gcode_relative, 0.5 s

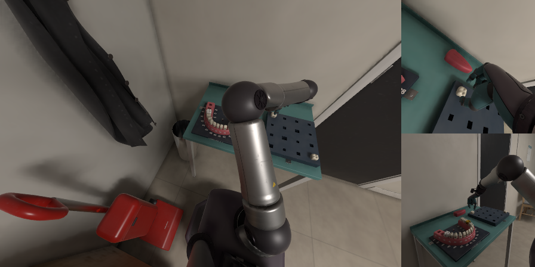R 635 -34 884, -1 0 -100, 100 -3 -1, 24, tips 15 20 124, 15 74 126, 6 43 74, -10 40 66, -22 40 59. Base. Camera 9 177 1417, 52 19 -83, 34 -94 0

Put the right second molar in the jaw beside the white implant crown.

G91 G1 X1.3 Y-2.9 Z-29.6 A-0.3 B0.2 C0.5 S23.3
